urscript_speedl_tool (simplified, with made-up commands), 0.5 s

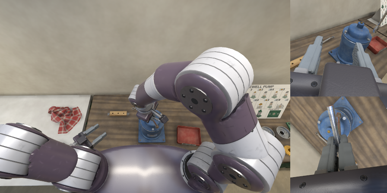R 30 604 282, 21 97 13, -48 21 -85, 9. L -236 717 252, 68 17 71, 72 1 -69, 56. Base. Camera 1062, 0 84 55, 100 0 0

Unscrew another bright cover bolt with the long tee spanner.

right: speedl(in_tool([-0.053, 0.040, 0.034, -0.01, 0.02, 0.00]), a=5)
right: rq_move(255)
left: speedl(in_tool([0.000, -0.001, -0.001, 0.00, 0.00, 0.00]), a=5)
left: rq_move(103)
set_base([0.000, 0.000, 0.000])
